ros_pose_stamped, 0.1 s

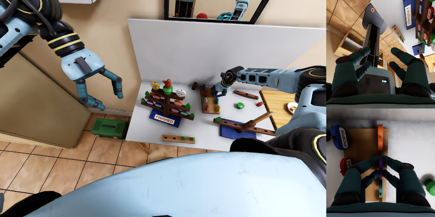R 488 -493 43, 17 -5 -98, -31 -95 0, 1, tips 19 -8 130, 19 9 131, -19 9 130, -19 -9 130. L 343 96 390, -37 -20 -91, 48 -88 0, 43, tips 19 29 131, 19 -30 131, -19 -30 131, -19 29 131. Base. Head -14 60. Camera 119 -18 661, 48 -12 -87, -24 -97 0
right_pose: {position: {x: 0.4877, y: -0.4933, z: 0.0427}, orientation: {x: 0.984, y: -0.157, z: 0.088, w: 0.013}}
right_gripper: {position: 0.0011}
right_thumb: {thumb_x: 0.0186, thumb_y: -0.0083, thumb_z: 0.1302}
right_index: {index_x: 0.0186, index_y: 0.0090, index_z: 0.1311}
right_middle: {middle_x: -0.0186, middle_y: 0.0087, middle_z: 0.1303}
right_ring: {ring_x: -0.0186, ring_y: -0.0087, ring_z: 0.1301}
left_pose: {position: {x: 0.3430, y: 0.0964, z: 0.3899}, orientation: {x: 0.945, y: 0.244, z: -0.211, w: 0.053}}
left_gripper: {position: 0.0427}
left_thumb: {thumb_x: 0.0186, thumb_y: 0.0293, thumb_z: 0.1310}
left_index: {index_x: 0.0186, index_y: -0.0296, index_z: 0.1312}
left_middle: {middle_x: -0.0186, middle_y: -0.0297, middle_z: 0.1310}
left_ring: {ring_x: -0.0186, ring_y: 0.0291, ring_z: 0.1307}
base: {forward: 0.0000, left: 0.0000, turn_left: 0.000}
head: {pan: -0.243, tilt: 1.049}

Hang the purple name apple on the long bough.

right_pose: {position: {x: 0.4881, y: -0.4931, z: 0.0486}, orientation: {x: 0.984, y: -0.157, z: 0.088, w: 0.013}}
right_gripper: {position: 0.0000}
right_thumb: {thumb_x: 0.0186, thumb_y: 0.0163, thumb_z: 0.1153}
right_index: {index_x: 0.0186, index_y: -0.0279, index_z: 0.1030}
right_middle: {middle_x: -0.0186, middle_y: -0.0270, middle_z: 0.1043}
right_ring: {ring_x: -0.0186, ring_y: 0.0262, ring_z: 0.1052}
left_pose: {position: {x: 0.3428, y: 0.0965, z: 0.3900}, orientation: {x: 0.945, y: 0.244, z: -0.211, w: 0.054}}
left_gripper: {position: 0.0429}
left_index: {index_x: 0.0186, index_y: -0.0297, index_z: 0.1311}
left_middle: {middle_x: -0.0186, middle_y: -0.0292, middle_z: 0.1314}
left_ring: {ring_x: -0.0186, ring_y: 0.0288, ring_z: 0.1307}
